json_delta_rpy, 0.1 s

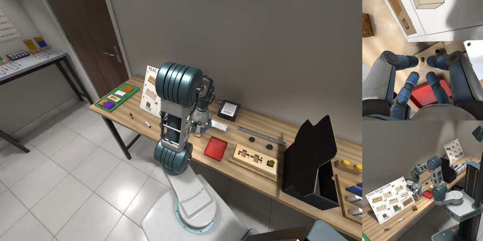R 345 -279 67, 0 0 -100, -78 -63 0, 28, tips 0 -24 157, 24 0 157, 0 23 158, -23 0 157. Base. Camera 3 115 698, 53 -41 -74, -61 -79 0

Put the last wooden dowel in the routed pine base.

{"arm": {"position": {"x": -0.2, "y": -0.2, "z": -8.0}, "grip": 0.12, "thumb": {"thumb_x": 0.0, "thumb_y": 1.0, "thumb_z": 0.0}, "ring": {"ring_x": 1.3, "ring_y": 0.0, "ring_z": 0.0}}}
